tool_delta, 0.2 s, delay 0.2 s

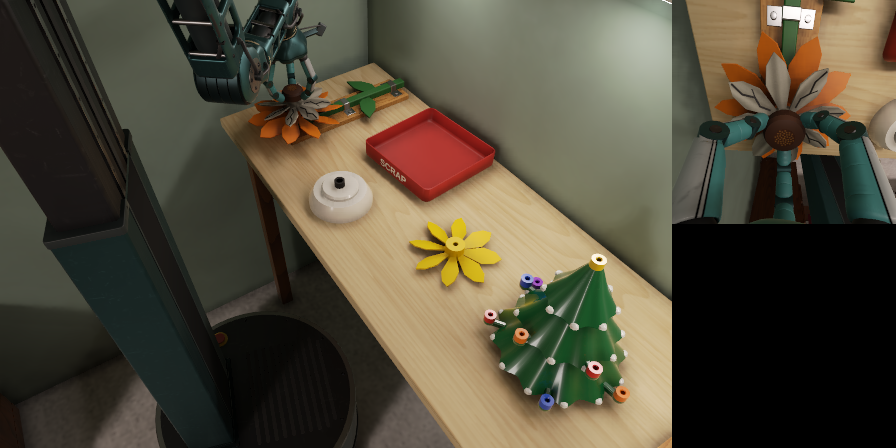R -140 691 1062, 0 100 0, 7 0 -100, 43, tips 0 -29 153, 26 15 153, -26 15 153. Base. Camera 805, -4 73 68, 100 6 0

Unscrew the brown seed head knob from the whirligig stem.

R500499500500500500483t500532481i460477471m540477471 B500500500
